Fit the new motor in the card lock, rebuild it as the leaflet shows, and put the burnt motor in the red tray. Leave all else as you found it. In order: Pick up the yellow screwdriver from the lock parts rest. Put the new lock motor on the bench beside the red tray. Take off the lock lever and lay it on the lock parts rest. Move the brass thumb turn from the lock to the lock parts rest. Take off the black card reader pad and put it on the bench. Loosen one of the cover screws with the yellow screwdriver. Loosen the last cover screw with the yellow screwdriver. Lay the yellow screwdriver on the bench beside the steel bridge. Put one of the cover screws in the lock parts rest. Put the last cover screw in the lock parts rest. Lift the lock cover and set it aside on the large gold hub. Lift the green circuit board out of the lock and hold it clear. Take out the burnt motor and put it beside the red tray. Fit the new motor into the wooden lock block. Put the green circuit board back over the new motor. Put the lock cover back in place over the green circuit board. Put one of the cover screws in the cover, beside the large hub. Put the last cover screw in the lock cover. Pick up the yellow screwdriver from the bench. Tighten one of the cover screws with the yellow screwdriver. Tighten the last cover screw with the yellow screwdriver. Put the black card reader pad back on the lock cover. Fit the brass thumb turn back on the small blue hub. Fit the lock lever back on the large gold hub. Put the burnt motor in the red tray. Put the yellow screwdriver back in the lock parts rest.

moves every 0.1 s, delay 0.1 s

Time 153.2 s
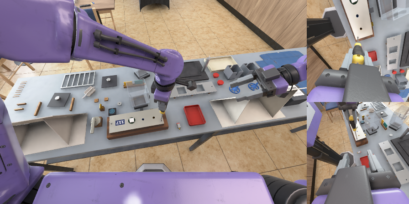C557 R576589319418558500500500600056e635569237 L511608315503600500531499595031e451508274 E500557

L499492500500504501500
L499491500500523501500e487504509
L499492500500546500500e479510520
L500496500499564500500e474517529
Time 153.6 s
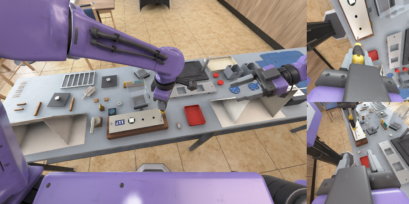C557 R576589319418557499500500600056e634569237 L510606315502600499550500587031e448509276 E500557

L500499501499572500500e474521531
L500500502500574500500
L500500501500574499500e478526530
L501500500500575499500
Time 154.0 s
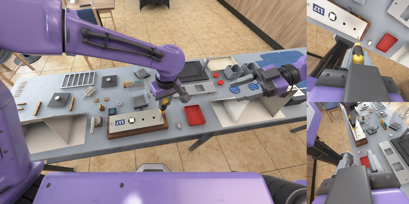C557 R576589319418558499500500600056e635569237 L511605315501600497597500524031e440515285 E500557

L501500500500575500500e482529527
L500500500500575500500
L500500500500575500500e486531523
L500500500499575500500
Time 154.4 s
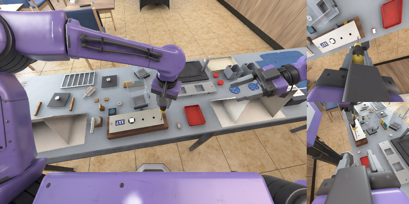C557 R576589319418558500500500600056e635569237 L511605315499600497583499444031e435525293 E500557

L500500500499575500500e489532520
L500500499500575500500
L500500499500575499500e491532517
L500500499500575499500
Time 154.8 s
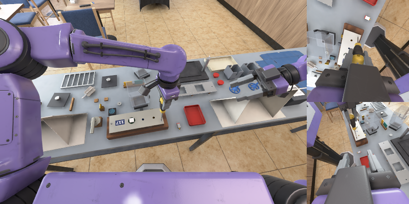C557 R576588319418558500500500600056e635569237 L511605315497600499514499401031e431534299 E500557

L500500499500575500500e492534515
L499500500500575500500
L499500500500575500500e494535512
L499500500500575500500
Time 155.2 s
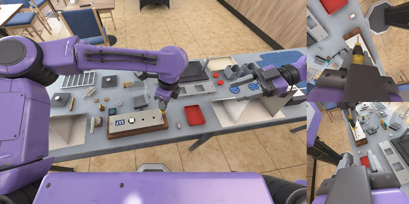C557 R576589319418558499500500600056e635569237 L511605314497600501436499423031e429545304 E500557

L500500499500575500500e495536509
L499500500500575499500
L499500500500575499500e498539507
L499500500500575500500
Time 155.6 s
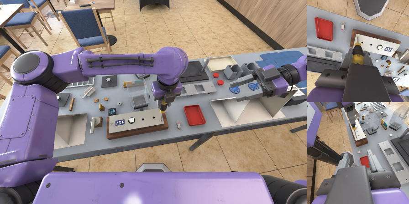C557 R576589319418558499500500600056e635569237 L511605314499600502400499496031e428556306 E500557

L499500500500576500500e500538504
L500500500500576500500
L500500500500576500500e503539501
Re500500500 L500500500500575500500
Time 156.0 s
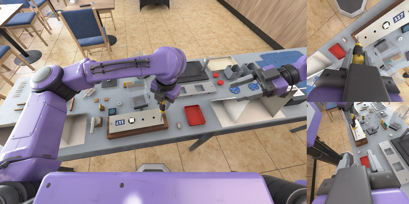C557 R576589319418558500500500600056e635569237 L511605314501600502431499572031e428568307 E500557

L500500500500575500500
L500501501500575500500e507526499
L500499501500571499500
L500500500500552499500
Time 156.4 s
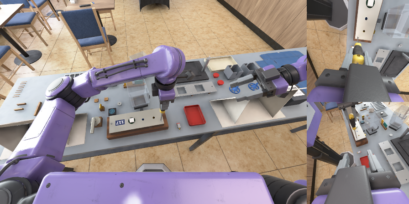C557 R576589319418558499500500600056e635569237 L511605315502600501497499600031e430576307 E500557

hold
L500500499500512500500
hold
L500499500
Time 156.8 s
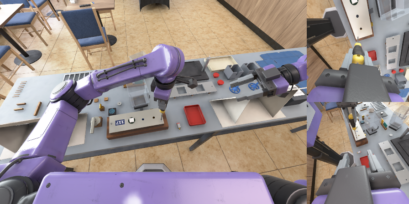C557 R576588319418558499500500600056e635569237 L511605315503600500532499595031e431580307 E500557

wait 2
L499501500
L499503500
L499507500
L500510500500496499500
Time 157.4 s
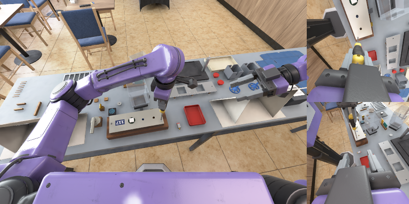C557 R576588319418558499500500600056e635569237 L510605315503600500532499595031e431580307 E500557

L500509499500476500500
L500506499500454500500e493487501
L499503499500436500500e491476502
L499503500499428500500
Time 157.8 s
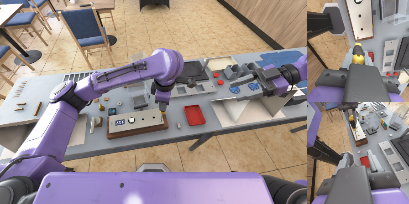C557 R576588319418558500500500600056e635569237 L511608315504600501504499600031e429578307 E500557

L500503500499425501500e494466502
L500503500499424501500
L500503500499424501500e500465500
L500503499499424501500
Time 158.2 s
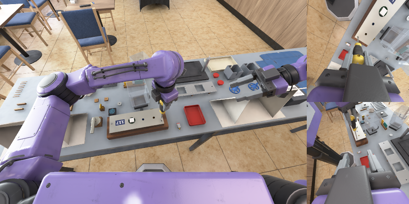C557 R576589319418558499500500600056e635569237 L511608315503600503438499578031e427570308 E500557

L500503500499424501500e501464497
L500503500499423501500
L500503500499423501500e505465495
L500503500499423501500
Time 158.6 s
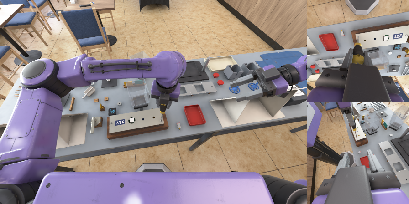C557 R576588319418558499500500600056e635569237 L511607315499600504400500495031e428555306 E500557

L500504500499424500500e507468493
L500504500499424500500e507469492
L500504500499424500500e509470491
L500504500499423500500e509469489
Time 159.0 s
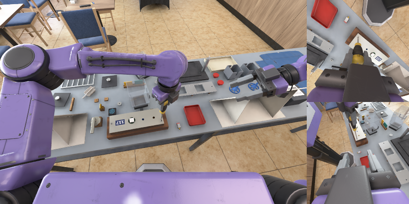C557 R576589319418558500500500600056e635569237 L511608315497600502437500423031e430544304 E500557

L500504500499423501500e509469488
L500504500499423501500e509470487
L500504501499424501500e510471486
L499504501499424500500e510471484
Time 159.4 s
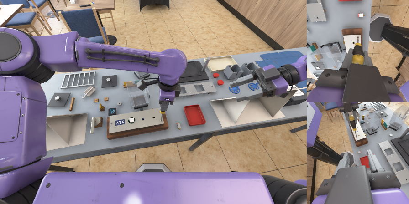C557 R576589319418558499500500600056e635569237 L511608315497600499505499400031e432537301 E500557

L499504500500424500500e511471483
L499504500500424500500e511471481
L499504500500424501500e513471480
L499504500499423501500e515472478
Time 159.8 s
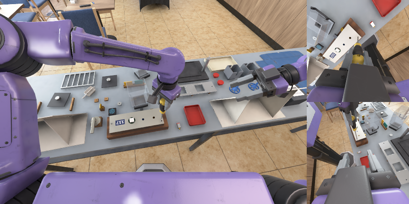C557 R576588319418558499500500600056e635569237 L511608315499600497584499445031e436525294 E500557

L499504500499423501500e517472477
L499504500499423501500e519473475
L499504500500424500500e522474473
L499504499500424501500e524475471
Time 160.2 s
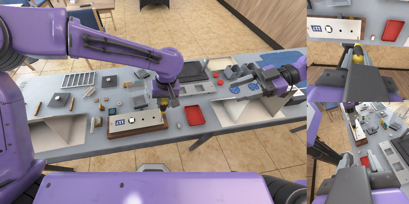C557 R576589319418558499500500600056e635569237 L511608315502600497597499526031e441516286 E500557

L499504499500424501500e527477469
L499504500500427501500e528480469
L499504500500447501500
L499504500500469501500
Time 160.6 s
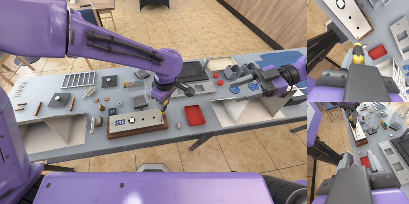C557 R576589319418558499500500600056e635569237 L511608315504600499547499588031e448509277 E500557

hold
hold
hold
hold
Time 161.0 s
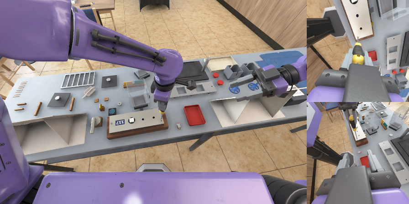C557 R576589319418558499500500600056e635569237 L511608315504600500531499595031e450508275 E500557

L499499500
L499495500
L499490500
L499486500500501501500
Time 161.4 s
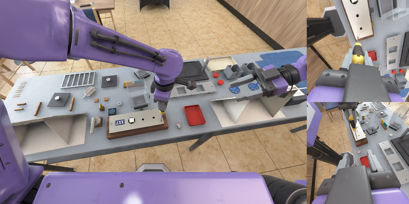C557 R576589319418557499500500600056e634569237 L510607315503600500531499595031e449508274 E500557

L498488501501507501500
L497491502503516501500
L494493504505530503500
L492494506507543504500e484502506
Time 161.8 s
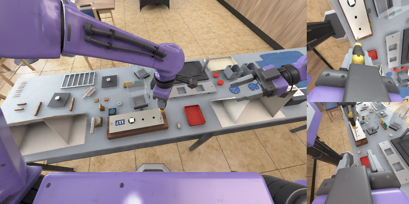C557 R576589319418558500500500600056e635569237 L510603315502600502544497590031e448507274 E500557

L490493508509555506500e478504509
R498500500 L489491509511562507500e472505511
R490500500 L489490510512567507500e468507512
R480500501 L489489510513569507500e462509513
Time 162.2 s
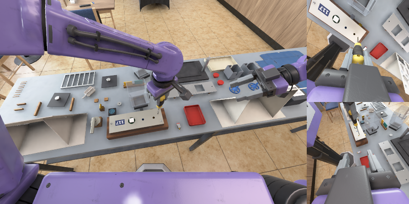C557 R576589319418557500500500600056e634569237 L507601318499599511585495552031e442508276 E500557

R464500503 L491489510513569504500e454514515
R449499504500500500505 L492489510513569501500e445522517
R438499505 L493490509512569496500e436533519
R431499506 L494490508511570492500e430545520
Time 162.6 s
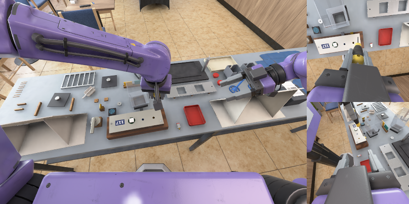C557 R562589320418558499499501600061e634568242 L504597321512597523595496468031e423515282 E500557

R428498506501500500497 L494489506510570490500e431555519
R427498506 L494489505510569489500e439560516
R428499505 L494490504510564489500e452558513
R429499505 L494491503509557490500e465551510
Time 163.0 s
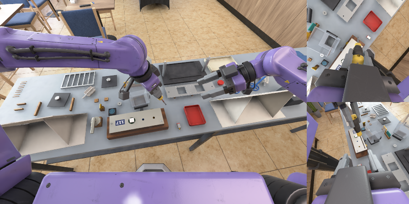C557 R539588322419558499499500600058e633565254 L503594323538591513545494411031e403532287 E500557

R432501504 L495493502507545492500e479539508
R436504504 L496495501505533494500
R444509502 L498497500503520497500
R452514501
